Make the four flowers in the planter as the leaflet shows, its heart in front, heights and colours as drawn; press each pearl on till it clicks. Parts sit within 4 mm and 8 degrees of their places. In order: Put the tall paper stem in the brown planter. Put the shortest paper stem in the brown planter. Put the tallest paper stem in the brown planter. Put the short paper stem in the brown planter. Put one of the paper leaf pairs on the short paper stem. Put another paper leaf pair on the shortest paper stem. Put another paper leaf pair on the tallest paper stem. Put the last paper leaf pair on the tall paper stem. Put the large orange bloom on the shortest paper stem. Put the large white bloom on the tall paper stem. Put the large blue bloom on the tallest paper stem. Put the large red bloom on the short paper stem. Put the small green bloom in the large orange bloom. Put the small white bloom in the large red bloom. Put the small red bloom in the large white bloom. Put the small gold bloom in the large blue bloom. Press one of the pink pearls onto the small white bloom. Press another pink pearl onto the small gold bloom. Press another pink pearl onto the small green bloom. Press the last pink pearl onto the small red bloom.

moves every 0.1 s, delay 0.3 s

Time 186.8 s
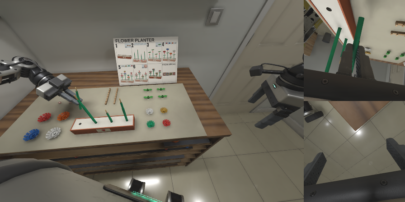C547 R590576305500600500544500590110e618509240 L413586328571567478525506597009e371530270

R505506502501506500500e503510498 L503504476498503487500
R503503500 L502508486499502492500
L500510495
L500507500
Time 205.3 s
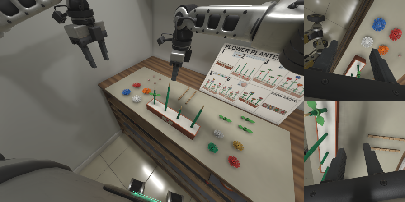C547 R525570351500600500536500593032e563511290 L444549349500600500543500590059e393516303

R549519484500505500500
R549519484500504500500
R549519485500504500500
R550518486499505500500
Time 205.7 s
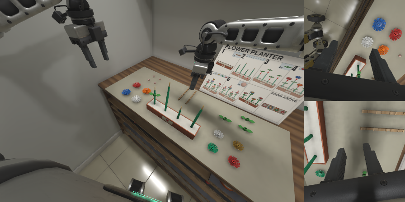C547 R546578345500600500542500591032e583511283 L444549349500600500543500590059e393516303

R549518485499505500500
R549519485500504499500e524505477
R549519485500504499500
R549518485500504500500
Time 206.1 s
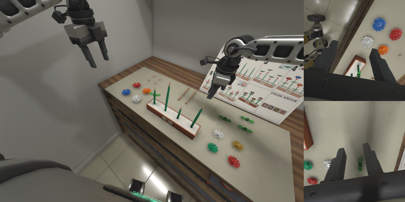C547 R568586338499600500548500588032e598514274 L444549349500600500543500590059e393516303

R549519485500504500500
R549519485500505500500
R549518485500505500500
R548518486500504500500
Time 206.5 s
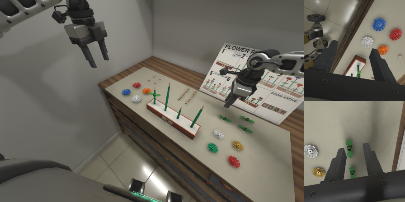C547 R590594331500600500554500584032e608518264 L444549349500600500543500590059e393516303

R544519487500504500500
R532518490500503499500
R515515495
R504510499
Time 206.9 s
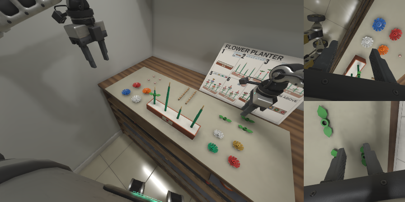C547 R611602324499600500559500581032e614523256 L444549349500600500543500590059e393516303

R500504500500500500500
hold
hold
R500505501500503500500e498500504
